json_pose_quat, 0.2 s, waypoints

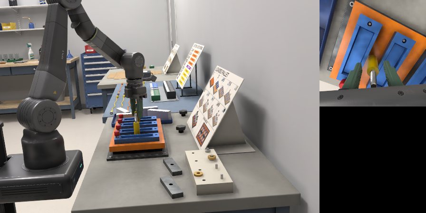R 396 237 95, 0 -1 -100, 50 -87 1, 44. Base. Camera 449 -1183 454, 3 97 -23, 100 -4 -6
{"arm": {"position": [0.396, 0.237, 0.095], "rotation": [0.005, 0.966, 0.258, -0.001], "gripper": 0.044}, "base": [0.000, 0.000, 0.000]}

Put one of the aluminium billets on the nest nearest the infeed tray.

{"arm": {"position": [0.396, 0.239, 0.122], "rotation": [0.005, 0.966, 0.258, 0.000]}}
